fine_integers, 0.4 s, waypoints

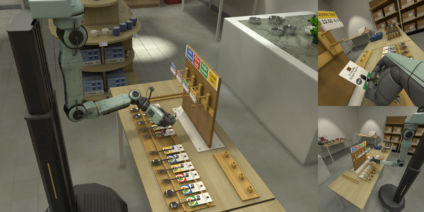R 575 4 145, 84 8 -54, 8 -100 -3, 0, tips 22 44 129, 25 68 130, 8 54 76, -14 51 68. Base. Camera 227 -1398 1201, 15 82 -55, 99 -17 2
57503,418,14493,-27040,-850,-14692,0,2208,4374,12852,2460,6770,13009,808,5404,7593,-1356,5136,6778,0,0,0

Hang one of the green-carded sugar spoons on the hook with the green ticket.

59077,2035,17916,-24179,-684,-18599,49,2299,4898,12593,2552,6299,12761,809,5328,7645,-1351,5052,6831,6,0,1
